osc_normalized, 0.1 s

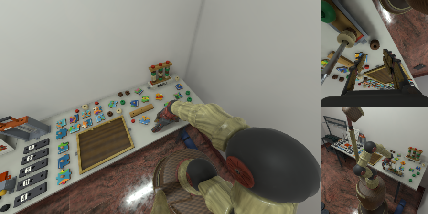R 374 163 100, 10 40 -91, -97 26 1, 60. Base. Head -9 56. Camera 43 181 831, 55 -9 -83, -16 -99 0

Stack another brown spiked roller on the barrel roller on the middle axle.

[-0.001, 0.007, -0.004, 0.002, -0.006, 0.019, 0.10, 0.000, 0.000, 0.000, 0.000, 0.000]
